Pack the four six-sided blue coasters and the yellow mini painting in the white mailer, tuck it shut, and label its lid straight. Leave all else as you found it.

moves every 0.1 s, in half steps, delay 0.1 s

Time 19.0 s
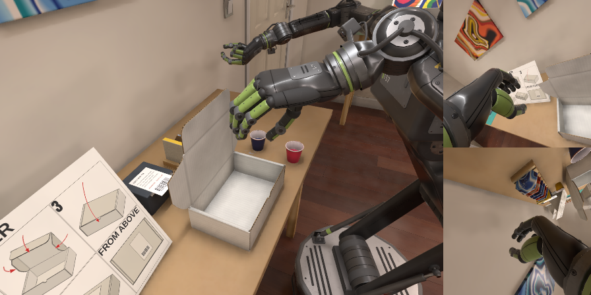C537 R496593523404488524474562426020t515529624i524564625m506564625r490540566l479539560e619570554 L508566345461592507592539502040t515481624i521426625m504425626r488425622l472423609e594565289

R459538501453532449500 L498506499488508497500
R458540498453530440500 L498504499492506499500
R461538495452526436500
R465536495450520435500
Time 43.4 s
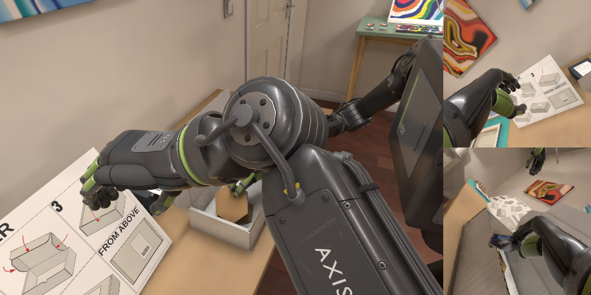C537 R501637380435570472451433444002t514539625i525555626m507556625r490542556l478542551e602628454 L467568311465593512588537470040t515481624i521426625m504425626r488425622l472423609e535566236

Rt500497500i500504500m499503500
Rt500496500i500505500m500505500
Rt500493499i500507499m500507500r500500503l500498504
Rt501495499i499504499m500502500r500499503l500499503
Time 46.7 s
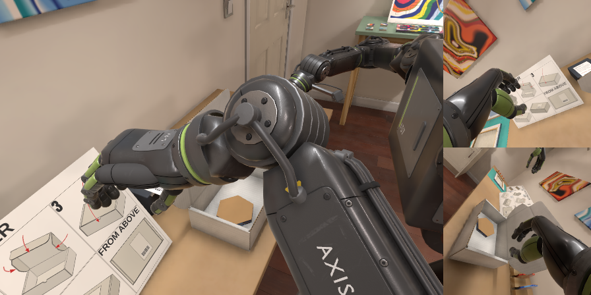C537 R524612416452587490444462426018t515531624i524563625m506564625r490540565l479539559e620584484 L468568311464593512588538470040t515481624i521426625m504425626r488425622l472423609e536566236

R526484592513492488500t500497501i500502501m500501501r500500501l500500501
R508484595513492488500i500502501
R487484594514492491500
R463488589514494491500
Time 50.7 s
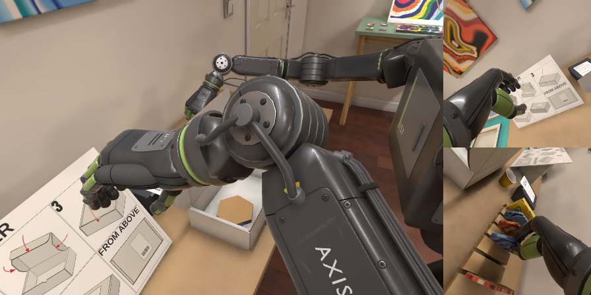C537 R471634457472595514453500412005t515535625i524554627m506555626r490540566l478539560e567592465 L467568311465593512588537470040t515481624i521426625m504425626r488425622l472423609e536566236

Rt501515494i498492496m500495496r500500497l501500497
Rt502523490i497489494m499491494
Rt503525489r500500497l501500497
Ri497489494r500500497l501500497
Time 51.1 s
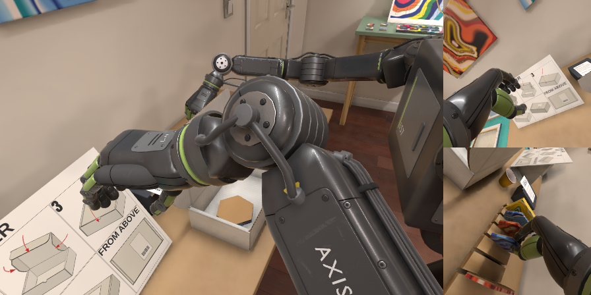C537 R471635458473595514453500412002t515536624i524553626m506553624r490540564l479539557e567592465 L467568311465593512588537470040t515481624i521426625m504425626r488425622l472423609e536566236

Rt502523491
Rr500500497l500500498
Rr500500497l500500498
hold
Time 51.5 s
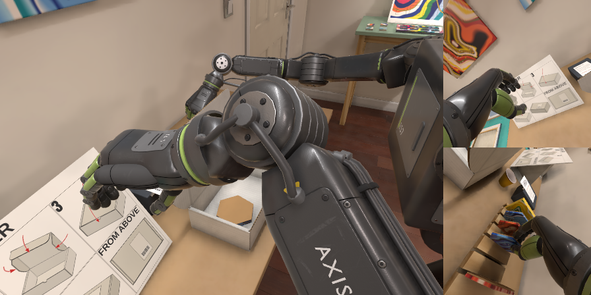C537 R471635458472595514453500412002t515537624i524553626m506554624r490540560l479539554e567592465 L467568311465593512588537470040t515481624i521426625m504425626r488425622l472423609e536566236

Rt503522491r500501497l500501498
R502484501
R502456501
R504426501r500501499l500501499
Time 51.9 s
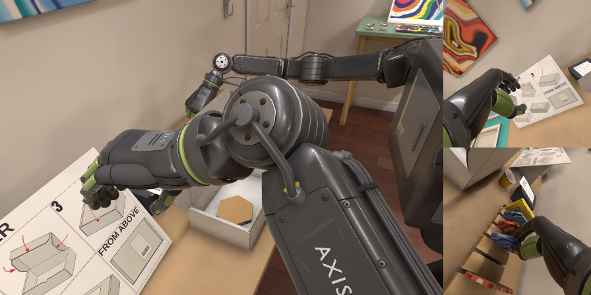C537 R471632458472595514453500412002t515537624i524553626m506553624r490540557l479540552e567591465 L467568311465593512588537470040t515481624i521426625m504425626r488425622l472423609e536566236

R504406500
R513400510
R529408529r500501499l500501499
R551432546
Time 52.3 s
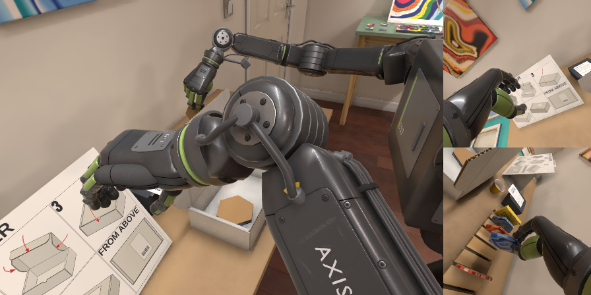C537 R473613459472595515453500412002t515537624i524553626m506554624r490541557l478541551e566584468 L467568311465593512588537470040t515481624i521426625m504425626r488425622l472423609e536566236

R569462559e554486538
R584482548495502502500e575500545
R596492518492502503500e596512544
R599496488491502507500
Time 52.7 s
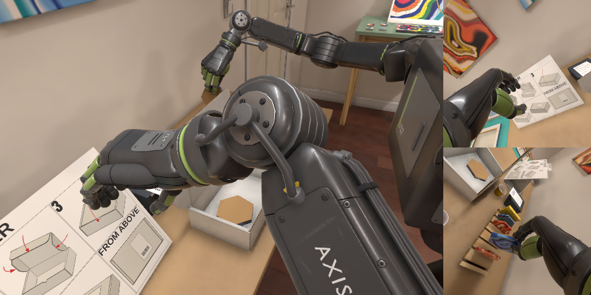C537 R488605469471595513452497412002t515537624i524553626m506553624r490542556l478542551e578581476 L467568311465593512588537470040t515481624i521426625m504425626r488425622l472423609e536565236

R598498463488504508500
R596498447486504508500
R593498444486504508500
R589500443486504508500
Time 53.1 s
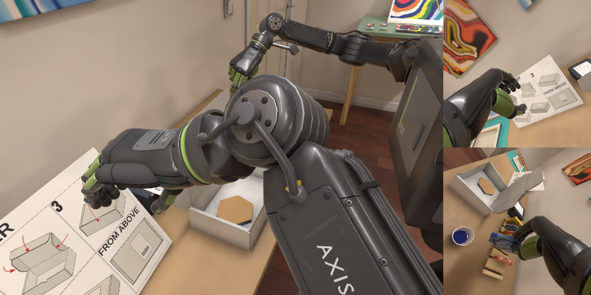C537 R509605461466594506450487414002t515537624i524553626m506554624r490542556l478542551e603583483 L468568311464593512588538470040t515481624i521426625m504425626r488425622l472423609e536566236

R587502437484504509500
R576506427481504510500
R560508414480504512500
R535512406480506513500i496487494m500492496r499501500
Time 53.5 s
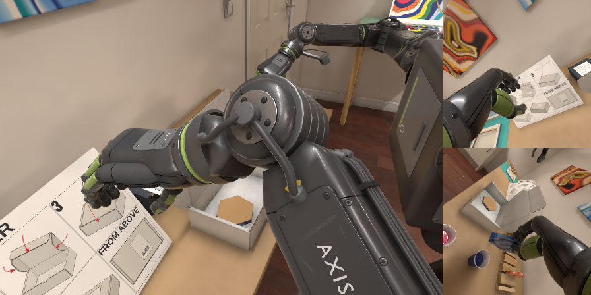C537 R526606446459591497448474419002t515537624i524553626m506554624r490542556l478542551e627574484 L468568311464593512588538470040t515481624i521426625m504425626r488425622l472423609e535566236

R510518403480506513500
R489520403480506512500
R469520404482506512500e449564504
R459518407482504512500e433586495
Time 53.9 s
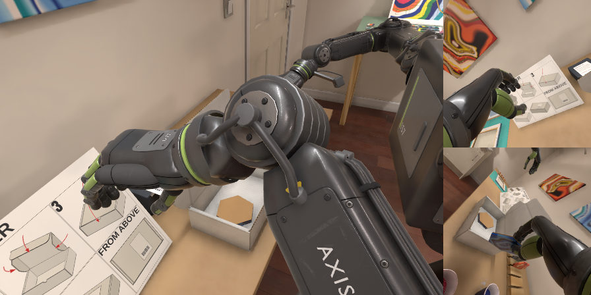C537 R527610425451586487447459426002t515537624i522553625m507553624r490543556l478542551e630573484 L468568311465593512588537470040t515481624i521426625m504425626r488425622l472423609e535566236

R454516409482504512500e427602484
R453518411483506510500
R453518413485506511500
R452518414485506511500
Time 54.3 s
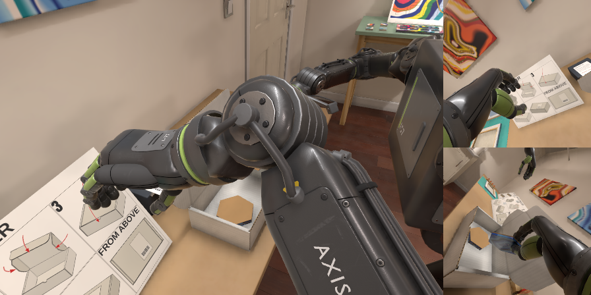C537 R516614404443579478449445434002t515537624i522553625m507553624r490543556l478542551e614595481 L467568311465593512588537470040t515481624i521426625m504425626r488425622l472423609e535566236

R452520414485506511500
R459518424487506510500
R470514441490506509500
R482508465
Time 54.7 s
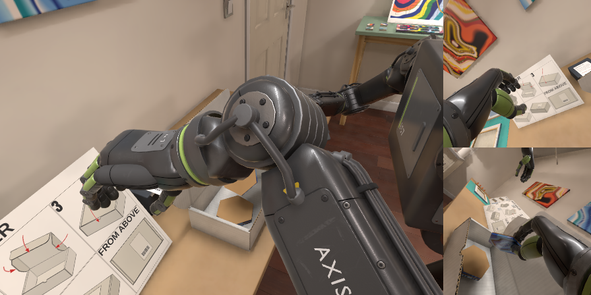C537 R505618386436572473451435442002t515537624i522553625m507553624r490543556l478542551e602619465 L467568311465593512588537470040t515481624i521426625m504425626r488425622l472423609e535566236

R494504487
R502498501499500502500
R503498503
hold
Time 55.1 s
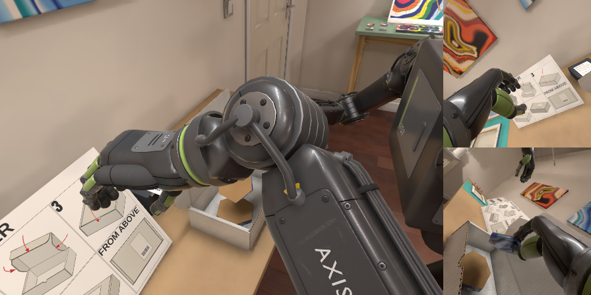C537 R504619383435571472451433444002t515537624i522553625m507553624r490543556l478542551e600624459 L467568311465593512588537470040t515481624i521426625m504425626r488425622l472423609e535566236

R501512498
R496538494
R495554491
R497552492
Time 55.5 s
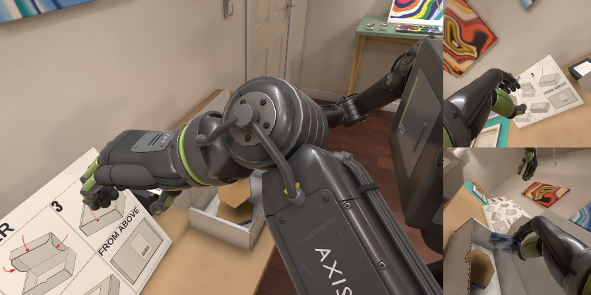C537 R503625382435571472451433444002t515537624i522553625m507553624r490543556l478542551e601625457 L467568311465593512588537470040t515481624i521426625m504425626r488425622l472423609e535566236

R500544496
R501532498i499488495
R502520501t501512496i500494498m499496498
Rt499500500i499500500m500499500
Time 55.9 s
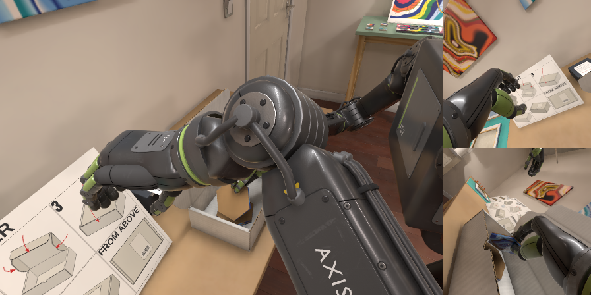C537 R502634381435571472451433444002t515537624i524553625m507554625r490543556l478542551e603628455 L467568311465593512588537470040t515481624i521426625m504425626r488425622l472423609e535566236

Rt500498500i499502500m500502500
R502498501t500496500i499504500m500504500
Rt500495500i500508500m500507500r500499502l500499501
Rr501497503l501497503
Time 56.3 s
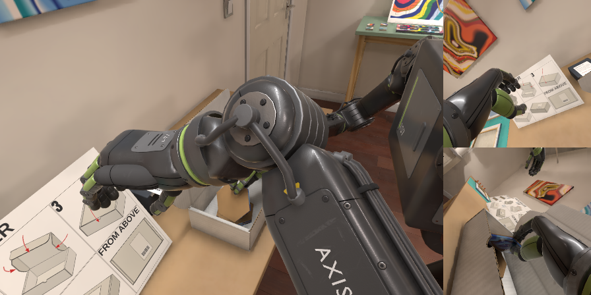C537 R502635381435571472451433444009t515533624i523556626m507557625r490543556l478542551e603628455 L467568311465593512588537470040t515481624i521426625m504425626r488425622l472423609e535566236

Rt500498500i501504500m499503500r500498506l500499504
Rr500499504l501499503
R505502504501500498500t500489500i501511500m499511500r500500503l501500506
R507510505506500496500t500488500i500513500m500513500r500500502
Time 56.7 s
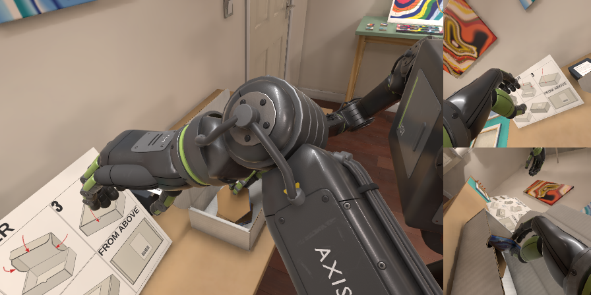C537 R502635381435571472451433444017t515529625i523562626m506562625r490540562l478540555e603628455 L467568311465593512588537470040t515481624i521426625m504425626r488425622l472423609e535566236

R508516507509500493500r500500502
R509516510509500493500t500495499r500500502
R513514511507500492500t500497499r500500502
R514514514507500494500r500500502
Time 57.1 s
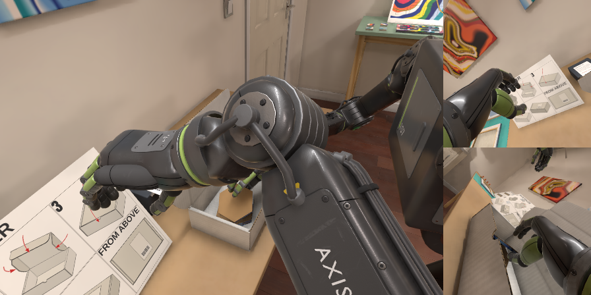C537 R503639383439575477448439440042t515517624i523574626m506574625r490540564l479540559e603627456 L467568311465593512588537470040t515481624i521426625m504425626r488425622l472423609e535566236

R513512516506500496500
R515510517506500496500t501501500
R516510515504500495500
R516510515504500495500t500503501
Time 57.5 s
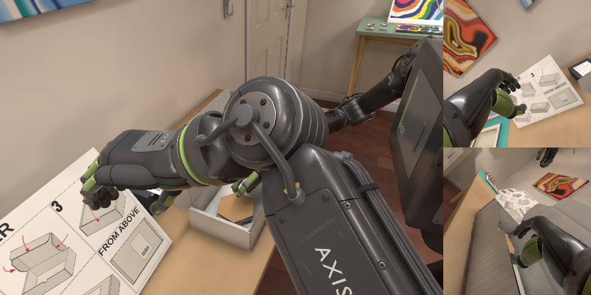C537 R506642386442579480446444437044t515516624i523575626m506574625r490540566l479540559e605625459 L467568311465593512588537470040t515481624i521426625m504425626r488425622l472423609e535566236

R513506511504500495500
R507502505t500502500
hold
Rt500501500
hold
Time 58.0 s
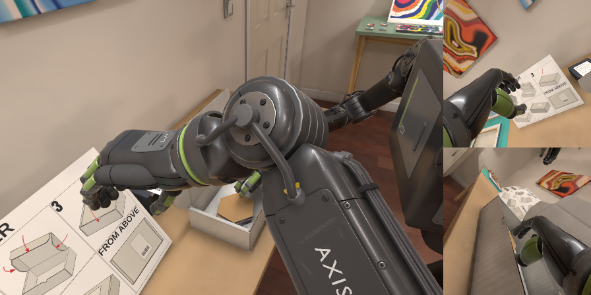C537 R508643388444581482444447436041t515519624i523575626m506574625r490540566l479540559e606624460 L467568311465593512588537470040t515481624i521426625m504425626r488425622l472423609e535566236

R503484503
R507458505
R508432507
R509410510
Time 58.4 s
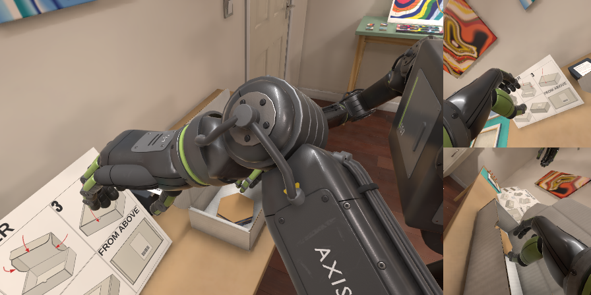C537 R509638388444581482444447436040t515519624i523575626m506574625r490540566l479540559e606623461 L467568311465593512588537470040t515481624i521426625m504425626r488425622l472423609e535566236

R515404521503498499500t500505500i500494500m500490500
R525410540504498495500
R535428559507496494500t500505500i500494500m500495500
R543454577508494490500t500504500i500494500m500497500
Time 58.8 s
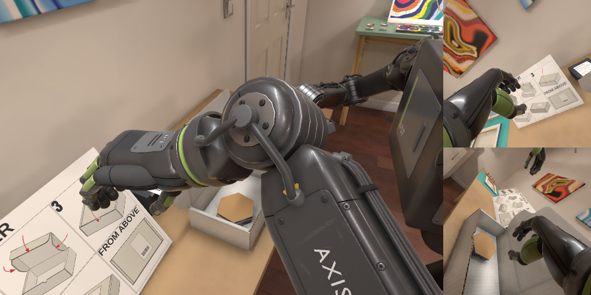C537 R512618395446582483444450434029t515523624i523569626m506566625r490540566l479540559e602613469 L467568311465593512588537470040t515481624i521426625m504425626r488425622l472423609e535566236

R545472587511492489500t500504500
R547480589511492487500t500502500i500499500m500500501
R546484591511492487500t500506499i500497499m500497499
R543484592511492487500t500501500i500499500m500499500
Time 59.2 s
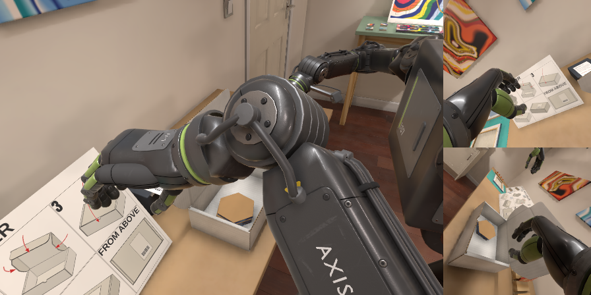C537 R523613414454588488444460427023t515527625i523565626m506565626r490540566l479540559e615590482 L468568311464593512588538470040t515481624i521426625m504425626r488425622l472423609e535566236

R536484594511492487500t500506498i500496499m500496498r500500499l500500499
R522484597512492485500t499500500i500501500m500501500r500500501l500499500
R504484598514492486500r500500501
R482486596514492486500r500500501
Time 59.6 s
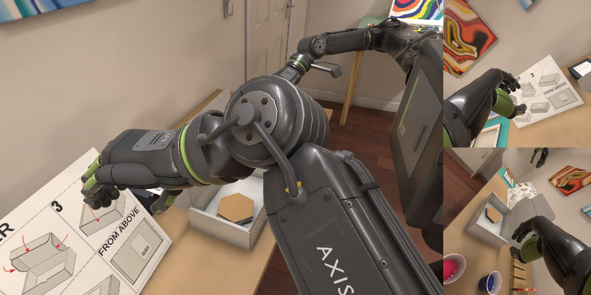C537 R529609435463593494445473421017t515531624i523563625m506563624r490540566l479539559e628574484 L468568311464593512588538470040t515481624i521426625m504425626r488425622l472423609e535566236

R459490589512492485500
R437494578511494487500
R423496569511496487500
R415498559511496489500
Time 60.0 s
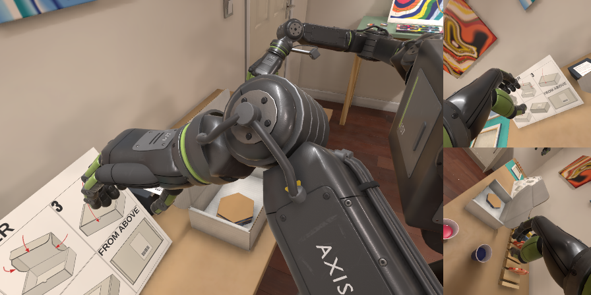C537 R519607454472596500448484416020t515530624i523564625m506564625r490540566l479539559e618580484 L468568311464593512588537470040t515481624i521426625m504425626r488425622l472423609e535566236

R409498550510496491500
R407500545510496491500
R404502531509496493500
R400506514509496493500
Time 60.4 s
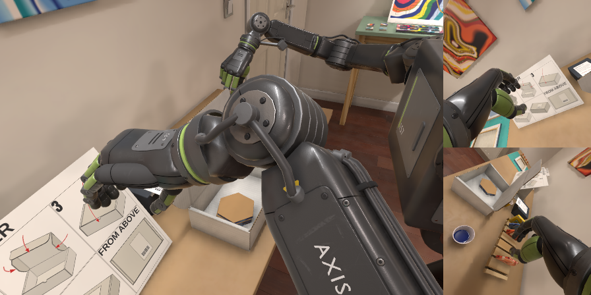C537 R500607466479598504451493413020t515530624i523564625m506564625r490540566l479539559e592585481 L467568311464593512588537470040t515481624i521426625m504425626r488425622l472423609e535566236

R402512492509498493500
R407516463506498496500
R418518440505498498500
R431520425
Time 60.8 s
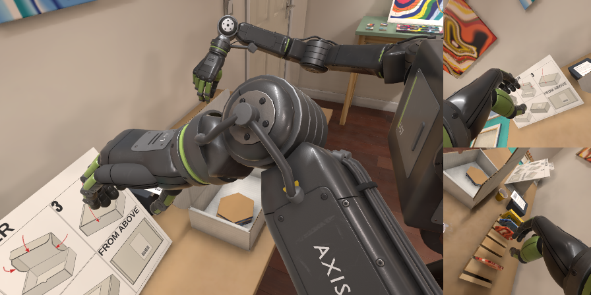C537 R479610462483598507453498412020t515530624i523564625m506564625r490540566l479539559e569582470 L467568311465593512588537470040t515481624i521426625m504425626r488425622l472423609e536566236

R437520419e449496450
R442520417
R451518427
R464516445
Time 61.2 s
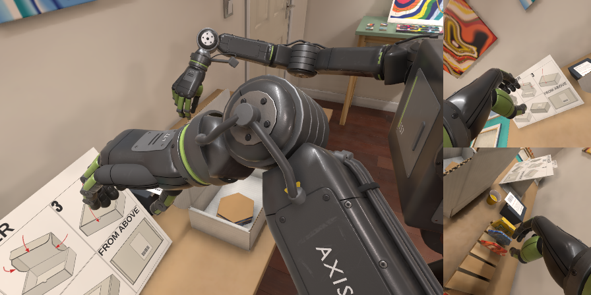C537 R465615445483598508453500412020t515530624i523564625m506564625r490540566l479539559e556580459 L467568311464593512588538470040t515481624i521426625m504425626r488425622l472423609e536565236

R478508468
R494500487
hold
R504498501
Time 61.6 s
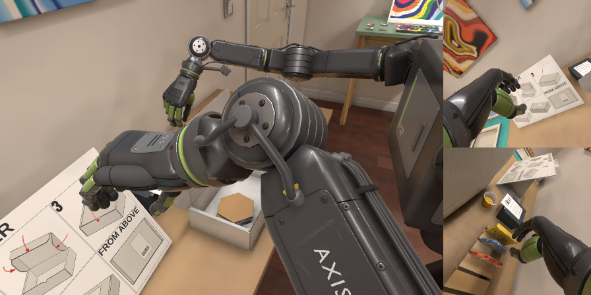C537 R461617439483598509453500412020t515530624i523564625m506564625r490540566l479539559e551580453 L467568311465593512588537470040t515481624i521426625m504425626r488425622l472423609e536566236

hold
hold
R504516501
R506536502
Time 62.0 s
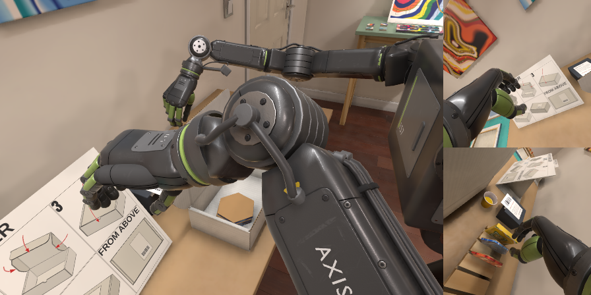C537 R461617439483598509453500412020t515530624i523564625m506564625r490540566l479539559e551581453 L467568311465593512588537470040t515481624i521426625m504425626r488425622l472423609e536566236

R506548502
R506546502
R504542501
R502534501
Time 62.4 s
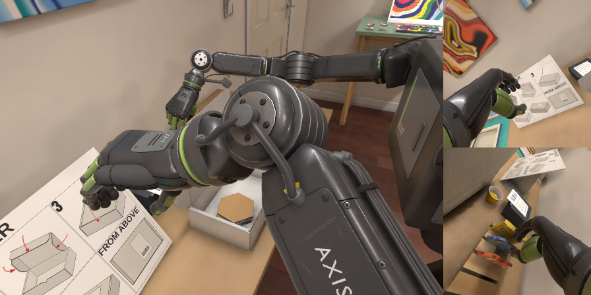C537 R461628439483598509453500412020t515530624i523564625m506564625r490540566l479539559e552585452 L467568311465593512588537470040t515481624i521426625m504425626r488425622l472423609e536566236

R504530501
R504526501
R503516499m500502501
hold
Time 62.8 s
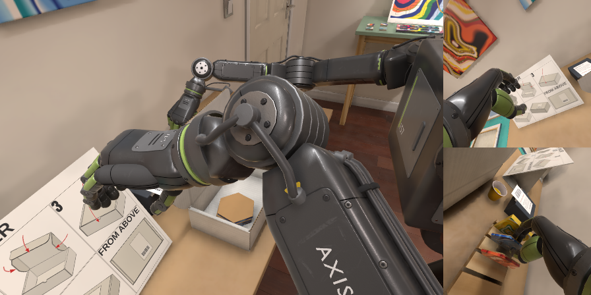C537 R461634439483598509453499412018t515530624i523564625m506561624r490540566l479539559e552588451 L468568311464593512588538470040t515481624i521426625m504425626r488425622l472423609e536566236

Rm500505502
Rt500504500i500496500m500498501
Rm500497501
Rt500504500i500496500m500496500
Rt500504500i500496500m500496500
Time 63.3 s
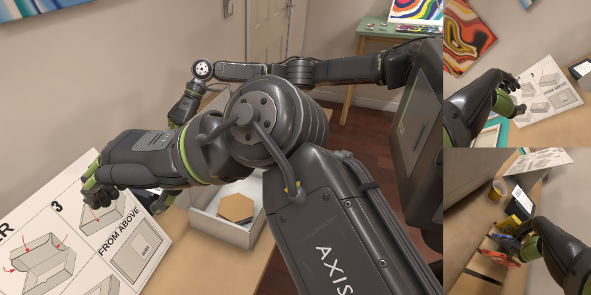C537 R461634439482598508453499412013t515532624i523562625m506558625r490540566l479539559e552589451 L467568311465593512588537470040t515481624i521426625m504425626r488425622l472423609e536566236

Rt500504500i500496500m500496500
Rt500504500i500495500m500496501
Rt500499500i500495500m500501500
Ri500495500
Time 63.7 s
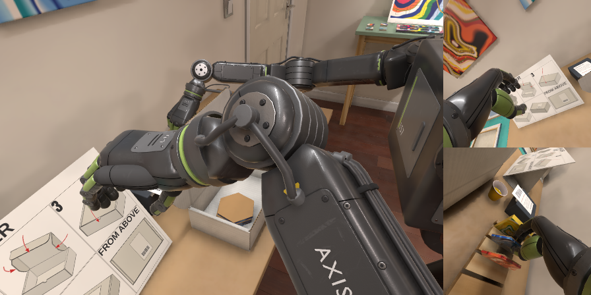C537 R461634439483598509453499412006t515535625i523557625m506555626r490540566l479539559e552589451 L467568311465593512588537470040t515481624i521426625m504425626r488425622l472423609e536566236

Ri500495500
Rt501511498i499498499m500495499r500500499
Rt502519494i498493496m500491497r500500497l501501498
Rt503524491i497490495m499488495
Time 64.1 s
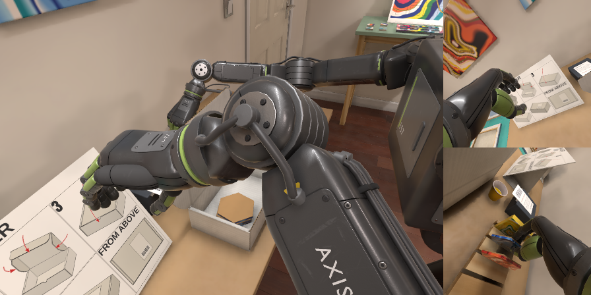C537 R461634439483598509453500412004t515535624i524554626m506554625r490540566l479539559e552589451 L467568311465593512588537470040t515481624i521426625m504425626r488425622l472423609e536566236

Ri498489495r500500497l501500497
R504498501i498489495m499488494r500500497l500500497
Rr500500497
Rr500500497l500500498
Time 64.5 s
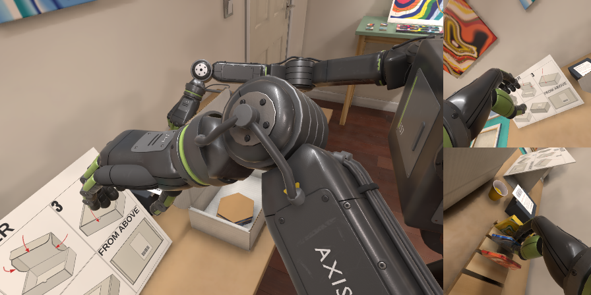C537 R461634439483598509453500412002t515537624i524554625m505553625r490540562l479539556e552589451 L467568311465593512588537470040t515481624i521426625m504425626r488425622l472423609e536566236

R504498501r500500497l500501498
hold
Rt502522491r500501498l500501498
hold
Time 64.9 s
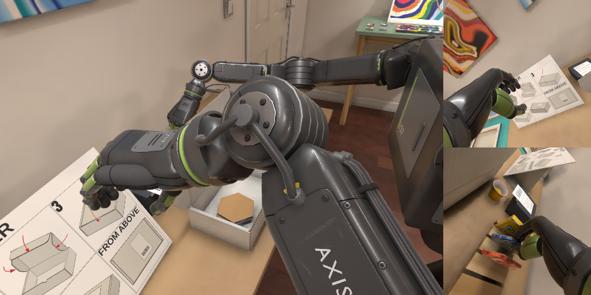C537 R461634439483598509453500412002t515537624i524554625m506553625r490540558l479540553e552589451 L467568311465593512588537470040t515481624i521426625m504425626r488425622l472423609e536566236

R506498502
Ri497490496r500501498l500501499
hold
hold
R504470501m499487493r499502499
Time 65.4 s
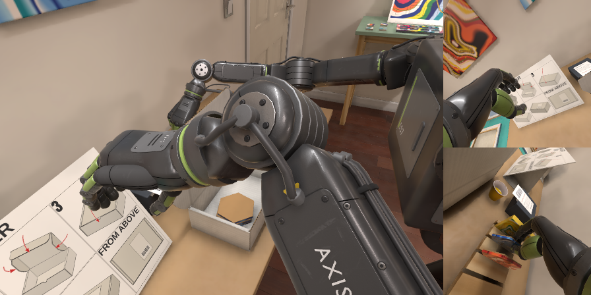C537 R461634439483598509453500412002t514537624i523554625m506553625r490541556l478541551e552589451 L467568311465593512588537470040t515481624i521426625m504425626r488425622l472423609e536566236

R504438501
R504408500e495456513
R507398503
R520404525
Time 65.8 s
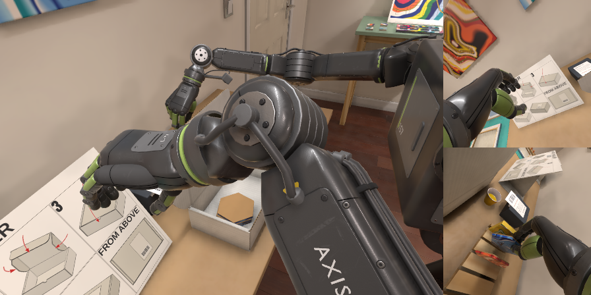C537 R462620439483598509453500412002t515537624i523554625m506553625r490543556l478542551e552584453 L467568311465593512588537470040t515481624i521426625m504425626r488425622l472423609e536566236

R536422546
R552452570
R562478582
R569490587
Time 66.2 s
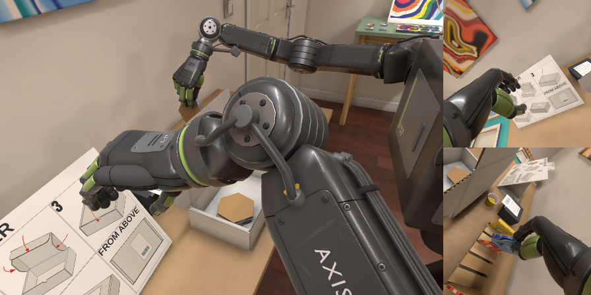C537 R470606451483598509453500412002t515537624i523554625m506553625r490543556l478542551e557578461 L467568311465593512588537470040t515481624i521426625m504425626r488425622l472423609e536566236

R574492579497500501500
R586492560495502502500e578514554
R597494538494502504500e592518556
R603496511491502505500e609524550
